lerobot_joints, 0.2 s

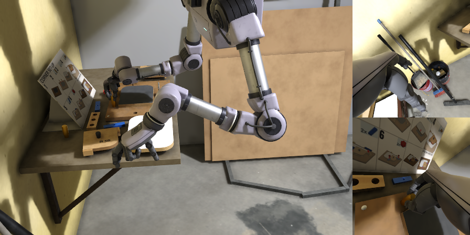R joints -5 15 91 -18 -67 64, 423 -452 51, 0 0 -100, 57 -82 0, 17, tips 15 31 124, 22 61 126, 5 64 125, -12 43 55, -28 40 51. L joints -16 26 135 19 -79 14, 385 325 207, 0 0 -100, -100 8 0, 96, tips 15 12 123, 26 -105 124, 5 -106 125, -11 -40 66, -27 -38 60. Torso joints 658. Base. Camera 439 1252 876, -17 -85 -50, -97 22 -5
{"right_j1.pos": -4.6, "right_j2.pos": 15.3, "right_j3.pos": 90.6, "right_j4.pos": -17.6, "right_j5.pos": -66.9, "right_j6.pos": 63.5, "right_grip.pos": 17, "right_thumb_x.pos": 14.8, "right_thumb_y.pos": 30.9, "right_thumb_z.pos": 124.1, "right_index_x.pos": 21.7, "right_index_y.pos": 61.1, "right_index_z.pos": 125.6, "right_middle_x.pos": 5.0, "right_middle_y.pos": 63.9, "right_middle_z.pos": 125.3, "right_ring_x.pos": -11.8, "right_ring_y.pos": 42.8, "right_ring_z.pos": 55.4, "right_little_x.pos": -27.7, "right_little_y.pos": 39.9, "right_little_z.pos": 50.6, "left_j1.pos": -15.7, "left_j2.pos": 26.2, "left_j3.pos": 134.5, "left_j4.pos": 18.6, "left_j5.pos": -78.6, "left_j6.pos": 14.0, "left_grip.pos": 100, "left_thumb_x.pos": 15.0, "left_thumb_y.pos": 12.3, "left_thumb_z.pos": 123.0, "left_index_x.pos": 25.9, "left_index_y.pos": -105.5, "left_index_z.pos": 124.4, "left_middle_x.pos": 5.0, "left_middle_y.pos": -106.2, "left_middle_z.pos": 125.3, "left_ring_x.pos": -11.3, "left_ring_y.pos": -40.1, "left_ring_z.pos": 66.3, "left_little_x.pos": -27.0, "left_little_y.pos": -37.6, "left_little_z.pos": 59.6, "t1.pos": 658.3, "forward.pos": 0.0, "left.pos": 0.0, "turn_left.pos": 0.0}

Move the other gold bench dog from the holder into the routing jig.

{"right_j1.pos": -4.5, "right_j2.pos": 15.1, "right_j3.pos": 89.5, "right_j4.pos": -18.0, "right_j5.pos": -65.9, "right_j6.pos": 63.8, "right_grip.pos": 2, "right_thumb_x.pos": 15.9, "right_thumb_y.pos": 47.7, "right_thumb_z.pos": 119.0, "right_index_x.pos": 21.7, "right_index_y.pos": 53.9, "right_index_z.pos": 123.6, "right_middle_x.pos": 5.0, "right_middle_y.pos": 53.9, "right_middle_z.pos": 121.3, "right_ring_x.pos": -11.6, "right_ring_y.pos": 42.5, "right_ring_z.pos": 55.5, "right_little_x.pos": -27.5, "right_little_y.pos": 39.9, "right_little_z.pos": 50.6, "left_j1.pos": -15.7, "left_j2.pos": 26.2, "left_j3.pos": 134.5, "left_j4.pos": 18.6, "left_j5.pos": -78.6, "left_j6.pos": 14.0, "left_grip.pos": 100, "left_thumb_x.pos": 15.0, "left_thumb_y.pos": 12.0, "left_thumb_z.pos": 123.1, "left_index_x.pos": 25.9, "left_index_y.pos": -105.4, "left_index_z.pos": 124.4, "left_middle_x.pos": 5.0, "left_middle_y.pos": -106.2, "left_middle_z.pos": 125.3, "left_ring_x.pos": -11.2, "left_ring_y.pos": -39.9, "left_ring_z.pos": 66.6, "left_little_x.pos": -27.0, "left_little_y.pos": -37.6, "left_little_z.pos": 59.5, "t1.pos": 658.3, "forward.pos": -0.2, "left.pos": -0.2, "turn_left.pos": 0.0}
